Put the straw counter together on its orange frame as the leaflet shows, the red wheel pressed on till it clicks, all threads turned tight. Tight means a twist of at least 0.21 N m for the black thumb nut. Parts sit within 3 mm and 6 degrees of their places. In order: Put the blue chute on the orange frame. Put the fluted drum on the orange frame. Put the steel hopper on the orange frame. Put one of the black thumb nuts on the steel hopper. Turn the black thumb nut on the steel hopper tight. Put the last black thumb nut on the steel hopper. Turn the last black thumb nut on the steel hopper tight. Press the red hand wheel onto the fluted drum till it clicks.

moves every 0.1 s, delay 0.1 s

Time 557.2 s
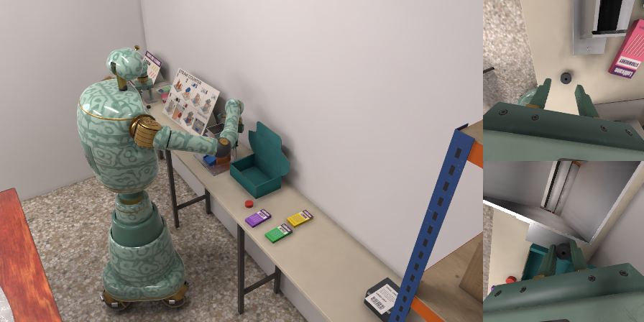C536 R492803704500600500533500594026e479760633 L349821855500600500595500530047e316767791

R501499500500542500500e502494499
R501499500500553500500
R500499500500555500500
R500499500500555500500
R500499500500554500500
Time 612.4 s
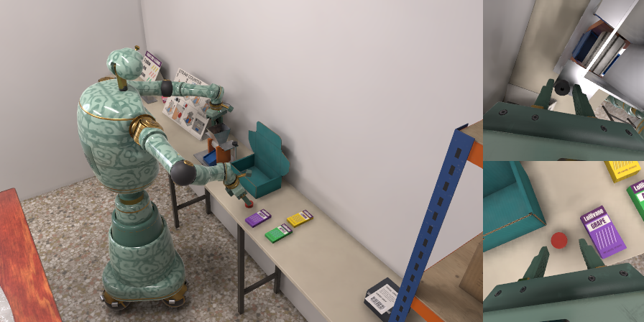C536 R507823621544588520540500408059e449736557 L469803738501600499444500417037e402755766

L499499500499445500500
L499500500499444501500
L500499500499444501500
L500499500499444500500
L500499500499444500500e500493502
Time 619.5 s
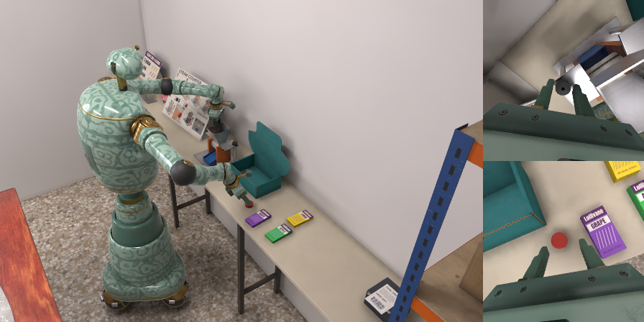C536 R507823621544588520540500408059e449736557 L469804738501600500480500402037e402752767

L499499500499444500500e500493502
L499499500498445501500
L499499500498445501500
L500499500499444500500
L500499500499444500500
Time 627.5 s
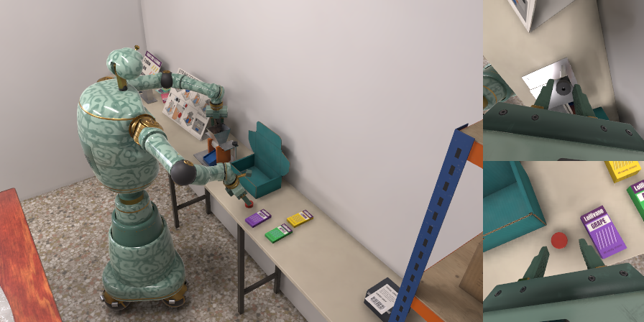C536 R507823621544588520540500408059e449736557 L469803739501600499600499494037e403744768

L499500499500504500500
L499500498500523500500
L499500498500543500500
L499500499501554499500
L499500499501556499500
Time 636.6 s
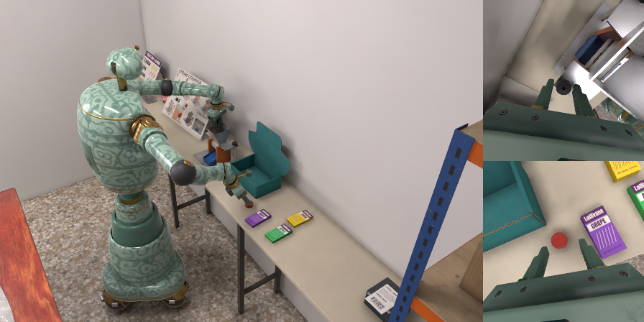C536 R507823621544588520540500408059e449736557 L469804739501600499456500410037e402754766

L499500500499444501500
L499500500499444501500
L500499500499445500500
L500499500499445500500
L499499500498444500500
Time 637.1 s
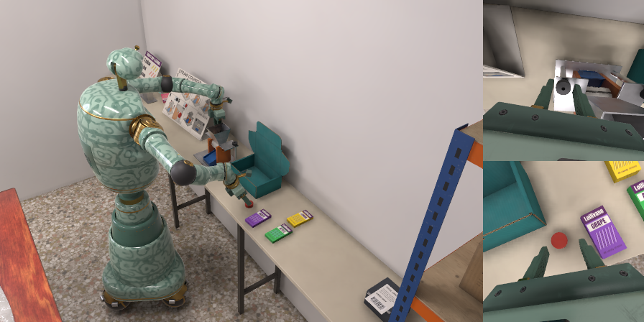C536 R507823621544588520540500408059e449736557 L469804739501600500552499415037e402749768

L499499500499444501500
L499499500499445501500
L500499500499445500500e502493500
L500500500499446500500
L500499498499457500500e501482500
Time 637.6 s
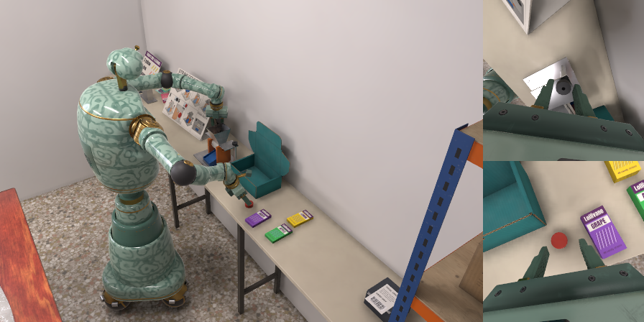C536 R507823621544588520540500408059e449736557 L469803739501600500600499498037e403743768

L499499497499469500500e505455495
L499499498499474501500e507436484
L500499501499474500500e509437473
L501498503500480499500e506457476
L501497503
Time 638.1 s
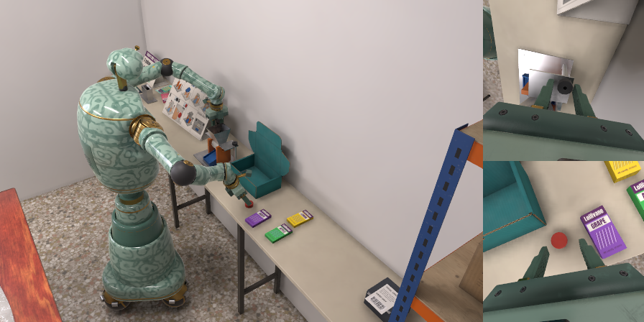C536 R507823621544588520540500408059e449736557 L469804738500600499582500557037e406722762

hold
hold
L499500500500500500477
L499500501
L499500502500503500500
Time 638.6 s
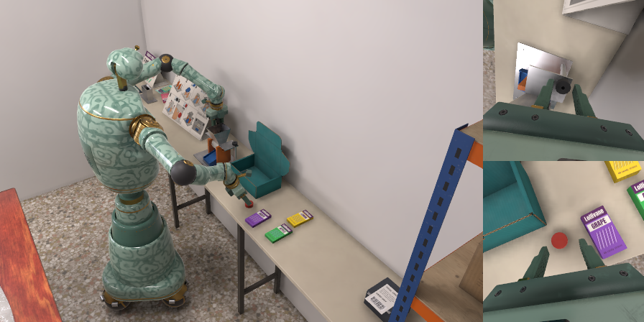C536 R507823621544588520540500408059e449736557 L469803739501600499577500564027e406717759

L499500502500519500500
L499500502501536500500
L499500502501544500500
L499500502501545499500e498508507
L499500503501544499500
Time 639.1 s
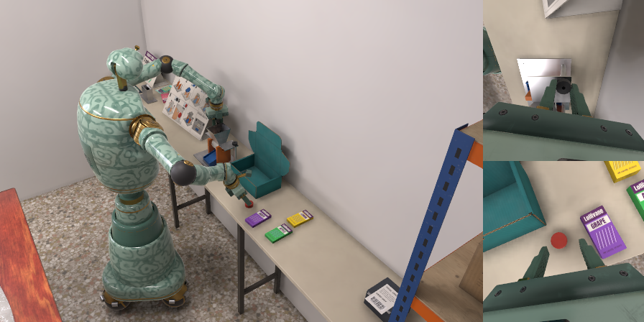C536 R507823621544588520540500408059e449736557 L469803738501600499596500527027e405720762

L499500503502541499500
L499499503502537499500
L500499503501533499500
L500499503501530499500
L500499503501527499500
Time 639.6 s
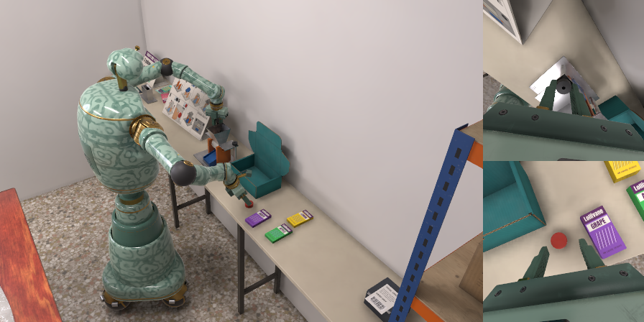C536 R507823621544588520540500408059e449737557 L469804738500600499591499459027e405725765

L500499503501517499500
hold
hold
L500499503501519499500
L500499503501537498500
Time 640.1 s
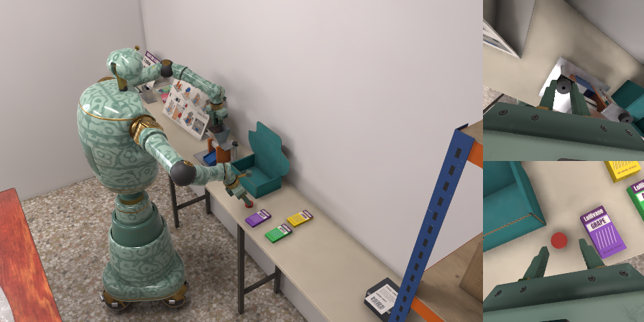C536 R507823621544588520540500408059e449737557 L469804738500600499578499438027e404727765

L500499503501545498500
L500499502501546499500
L500499502501544499500e498508503
L500499502501540499500
L500499502501536499500
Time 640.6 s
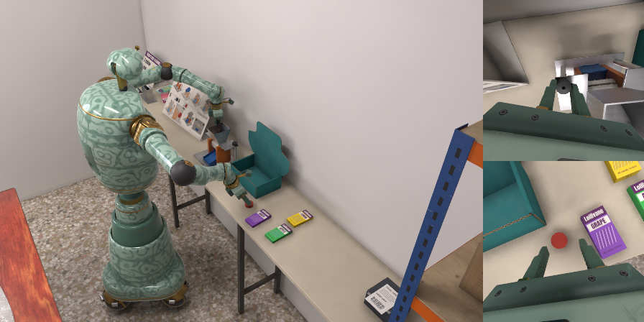C536 R507823621544588520540500408059e449736557 L469804739500600499516499401027e404732768

L500499502501533499500
L500499502501530499500
L500499502501526499500
L500499502501516499500
hold
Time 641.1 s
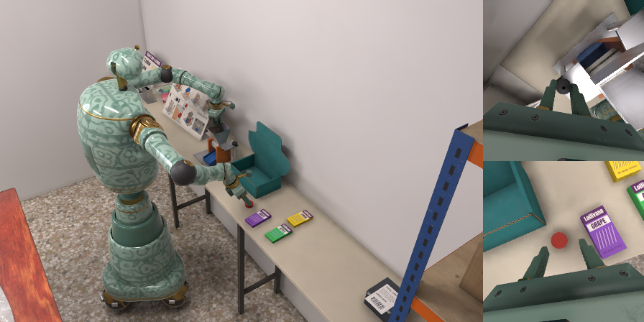C536 R507823621544588520540500408059e449736557 L469804739500600498460499408027e403736768

hold
L500499501501518499500
L500499501502537499500
L500499501502546499500
L500499501502545499500
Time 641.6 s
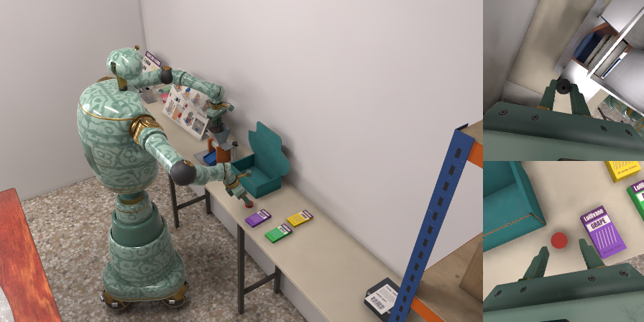C536 R507823621544588520540500408059e449736557 L469804739500600498434499425027e403738769

L500499501501543499500e498506501
L499499501501540498500
L499499501501536498500
L499499501501533499500
L499499500501530500500
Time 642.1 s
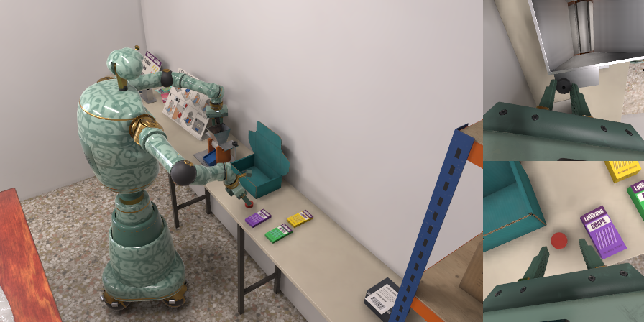C536 R507823621544588520540500408059e449736557 L469804739501600499401501489027e402742769

L499499498501526499500
L498499497500517499500
hold
hold
hold
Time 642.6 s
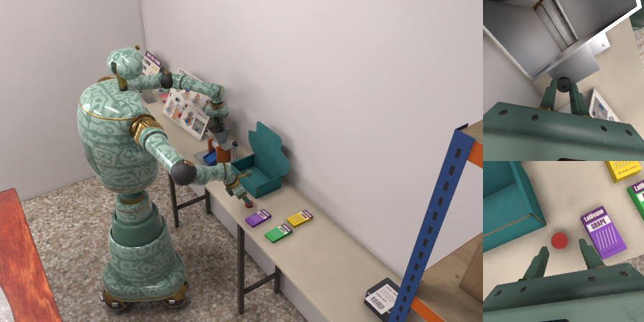C536 R507823621544588520540500408059e449736557 L469803740501600499403501524025e402744769

R500502505500497500500 L499499499500500500512
R503507510500495500500
R507516511500496500500 L500495500
R511524510500498500500 L500490500
R511523508500499500500 L500484500
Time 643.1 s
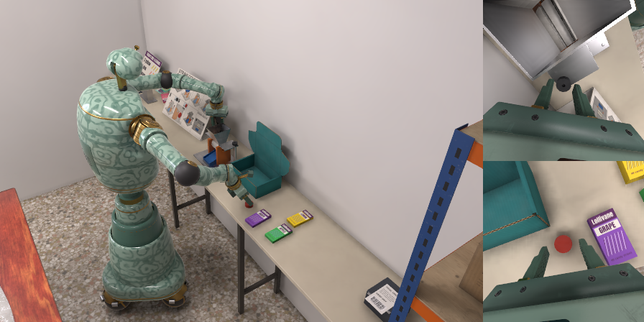C536 R509828624543588522545500411059e452739560 L469802740501600500403501525037e402744769

R509517505 L499481500
R504509502 L499480499
L499482499
L499489500
L500496500
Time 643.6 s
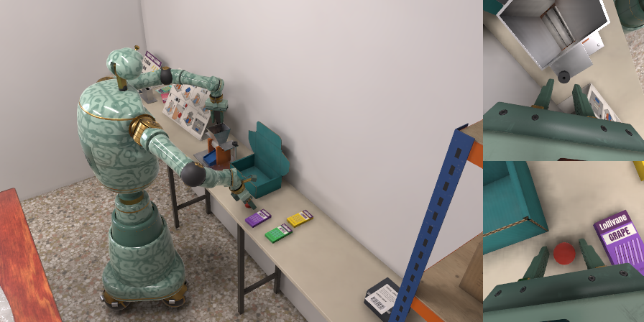C536 R512834626543588522545500411059e457743564 L469793740501600500403501525037e402739769

L500499500
hold
R500500500500500500468
hold
hold
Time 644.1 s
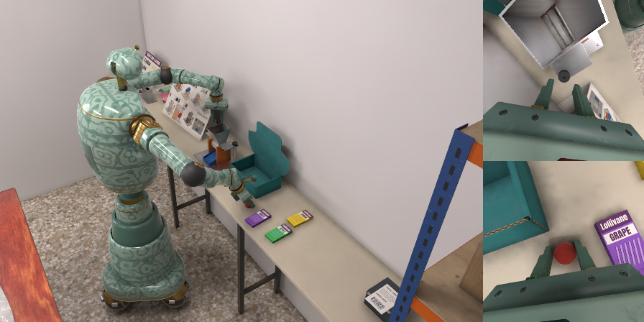C536 R512834626543588522545501411039e457743564 L469793740501600500403501524037e403738769

hold
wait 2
R500491500 L498491503499499495500
R499481500500502501500 L495482507498499490500
R493475503500508506500 L490474517497499484500
R486474508500514512500 L485470525496500481500
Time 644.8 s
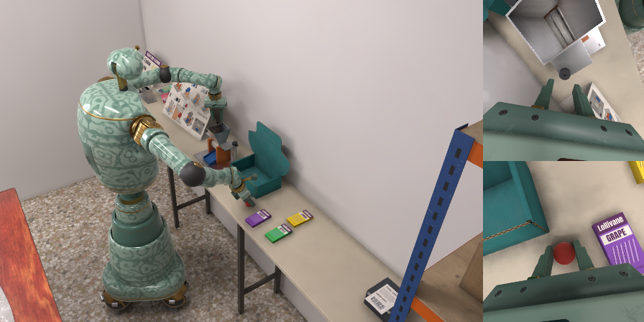C536 R512831626543588522544501410039e456742563 L469789741508600498403508524037e399737774

R475475515500517517500 L482468532494500478500
R465476521500519519500 L482468535493501477500
R457479527501520520500 L482466535492501476500
R453483531501520520500 L483465533492501476500
R452489535502519520500 L484466530492501476500
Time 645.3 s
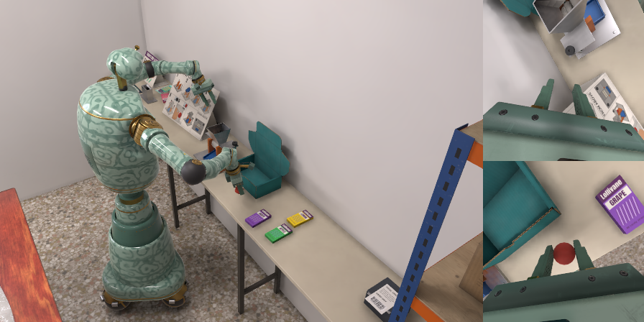C536 R498818634522597512514509401039e458741564 L460773757546588488414547521037e372741794

R453493538502520520500 L486469526493501478500e447509514
R456496541504520520500 L492479516494501483500e464508507
R461498542505520520500 L499490507495500488500
R469501543506520520500 L502498502497500494500
R478503544508520520500
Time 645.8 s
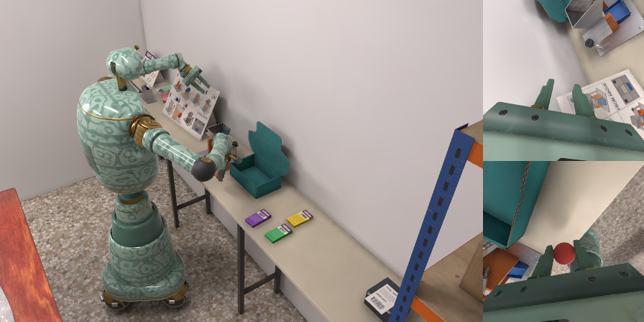C536 R475814653492599514476512404039e467745575 L455760767572566479436575515037e350746800

R489504545510520519500
R499504544512519518500e510510519
R509504543514518518500
R517503541516517517500
R523502538518516516500
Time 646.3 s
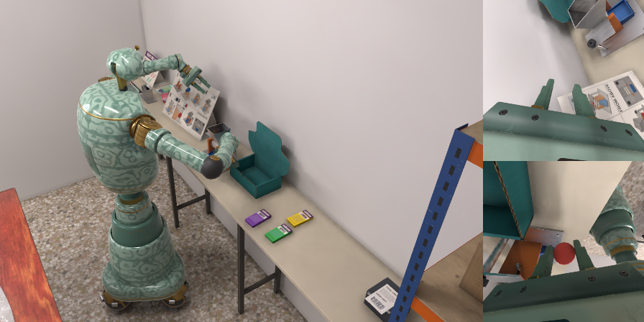C536 R471816675468587537442512420039e473751586 L455760768573565478437576514037e350747800

R525501536519514515500
R521499532520512514500
R516498527520510512500 L500499500
R509498520517508509500
R504498513513505506500
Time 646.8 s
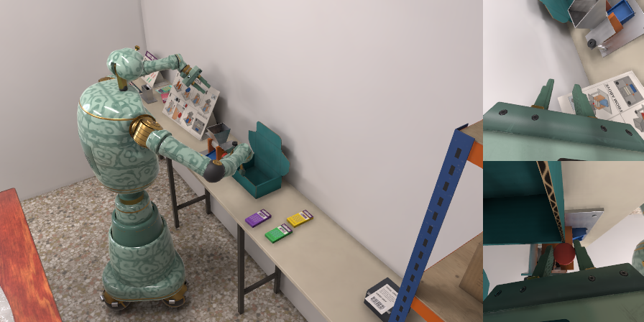C536 R481816693458559569422515440039e473762592 L455760768573565478437576514037e350747800

R501499507
R500500503503501501500
hold
hold
hold
